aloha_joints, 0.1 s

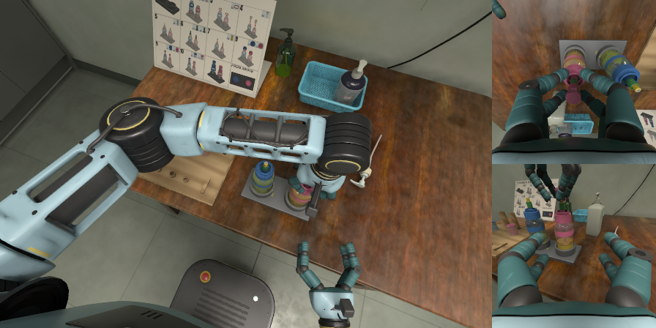R joints -61 52 -12 135 66 34 44, 325 -193 131, 94 33 -7, 33 -94 0, 82, tips 19 -49 131, 19 49 131, -19 49 131, -19 -49 131. L joints 81 -5 -80 78 74 -97 -10, 435 -113 198, 10 -1 -99, 1 100 -1, 14, tips 19 16 131, 19 -15 131, -19 -16 131, -19 15 131. Torso joints 677. Base. Camera 211 -41 711, 39 14 -91, 36 -93 1
[1.420, -0.086, -1.400, 1.359, 1.284, -1.688, -0.178, 0.13, 0.019, 0.016, 0.131, 0.019, -0.015, 0.131, -0.019, -0.016, 0.131, -0.019, 0.015, 0.131, -1.061, 0.907, -0.208, 2.359, 1.153, 0.598, 0.766, 0.74, 0.019, -0.049, 0.131, 0.019, 0.049, 0.131, -0.019, 0.049, 0.131, -0.019, -0.049, 0.131, 0.677, 0.000, 0.000, 0.000]

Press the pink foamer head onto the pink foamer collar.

[1.414, -0.077, -1.418, 1.392, 1.252, -1.671, -0.154, 0.13, 0.019, 0.015, 0.130, 0.019, -0.015, 0.131, -0.019, 0.004, 0.122, -0.019, -0.005, 0.121, -1.061, 0.907, -0.208, 2.359, 1.154, 0.598, 0.766, 0.74, 0.019, -0.050, 0.131, 0.019, 0.050, 0.131, -0.019, 0.050, 0.131, -0.019, -0.049, 0.131, 0.677, 0.000, 0.000, 0.000]
